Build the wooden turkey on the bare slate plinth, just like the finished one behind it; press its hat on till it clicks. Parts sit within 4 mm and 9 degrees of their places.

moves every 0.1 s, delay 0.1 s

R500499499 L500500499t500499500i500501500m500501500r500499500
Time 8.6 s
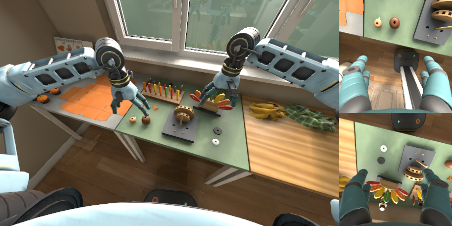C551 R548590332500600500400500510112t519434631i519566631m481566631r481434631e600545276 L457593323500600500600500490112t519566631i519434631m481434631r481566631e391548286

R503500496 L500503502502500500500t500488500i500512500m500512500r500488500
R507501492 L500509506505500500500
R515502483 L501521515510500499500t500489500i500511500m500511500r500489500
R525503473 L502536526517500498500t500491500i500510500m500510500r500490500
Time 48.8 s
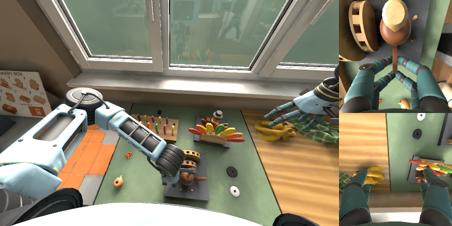C551 R609593306500600500400500510112t519434631i519566631m481566631r481434631e623553232 L498643270500600501489501401003t519509630i519490631m481495630r481505630e432568304

hold
hold
hold
hold
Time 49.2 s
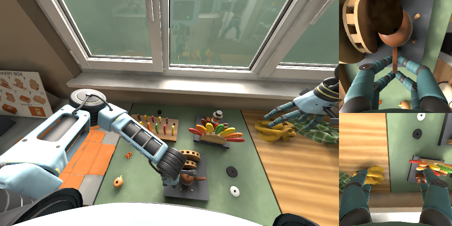C551 R609593306500600500400500510112t519434631i519566631m481566631r481434631e623553232 L498645270499600503489503401003t519509630i519490631m481495630r481505630e433569304

R493501503501500500500t500506500i500494500m500494500r500506500 Lt500490496i500517492m500515493r500485492
R486504509t500512500i500488500m500488500r500512500 Lt500497499i500506498m500505498r500495498
R472508518503500500500t500511500i500489500m500489500r500511500 L499499499t500501500i500499500m500499500r500501500
R459512528504501499500t500511500i500489500m500489500r500511500 L499498499t500503500i500497500m500497500r500503500
R447517536505501499500t500511500i500489500m500489500r500511500e490497541 L499491499t500505500i500495500m500495500r500505500
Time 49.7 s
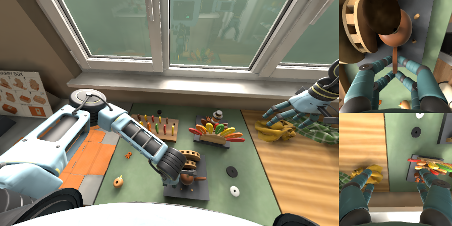C551 R605594309500600501400500510093t519446631i519555632m481555632r481445632e623553237 L498645270499600503489503401007t519511631i519488631m481493630r481507631e433569304

R439519542505501499500t500511500i500489500m500489500r500511500e487496547 L499483499t500510500i500490500m500489500r500512500
R434521544506501500500t500511500i500490500m500490500r500510500 L498472501t500508500i500493500m500490500
R431521545507501500500t500511500i500490500m500490500r500510500 L494464504i500496500m500492500
R428522544507501500500t500511500i500489500m500489500r500511500 L480462512t500501500r500504500
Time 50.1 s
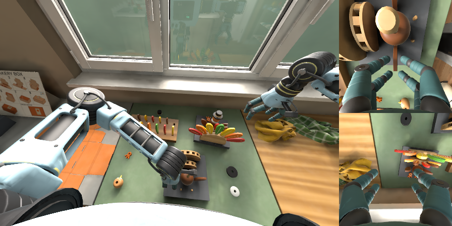C551 R590599321501600505401501511070t519458631i519544632m481544632r481456632e620552248 L498641270499600503489503401022t519519631i519480631m481485630r481516631e433567304

R427522543507501500500t500512500i500489500m500489500r500511500 L464464523m500498501
R424523539507501500500t500512499i500489499m500489499r500511499 L446468535
R422523536507501500500t500506499i500488499m500488499r500512499 L434471544499500500500
R420523532508501500500t500505500i500494500m500494500r500506500 L427473549
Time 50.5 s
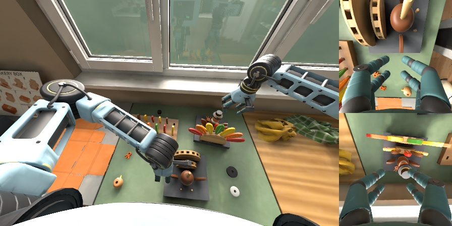C551 R568606334502599511401500512043t519473631i519532632m481532632r481468631e611553265 L489629276499600503489503401024t519520631i519480631m481480631r481519631e420560303

R420523528508501499500i500495500m500495500r500505500 L424474551
R419523523508501499500t500503499i500495499m500495499r500505499e448508541 L423475551
R418523519507501500500t500513495i500479493m500479493r500521493 L423475552499500501500
R417523514507501500500t500505499i500493498m500493498r500507498 L422476552
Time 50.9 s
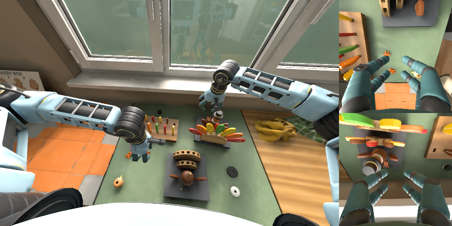C551 R541615345503598519401501514027t519479630i519522631m481522631r481478631e593556283 L465620293500600502489502401024t519520631i519480631m481480631r481520631e387553282

R416522511507500500500t500497501i500503501m500503501r500497501 L423476552
R416523507507500500500t500493503 L423476552499500500500
R416522505507500500500 L424477550
R419522503507501500500i500503501m500503501r500497501 L431478546e489498476
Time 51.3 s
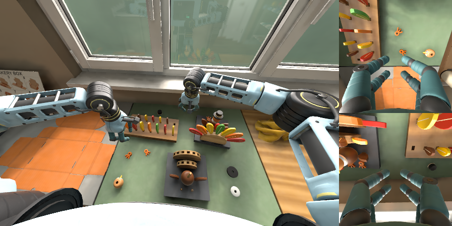C551 R519621349504597524401501514023t519480630i519519630m481519630r481481630e578559290 L445614308500600501489501401024t519520631i519480631m481480631r481520631e378552270

R422521502507501500500 L441481539e494496486
R431520501506501500500 L456486529
R442518501506501500500 L470490520
R459516501 L482494511
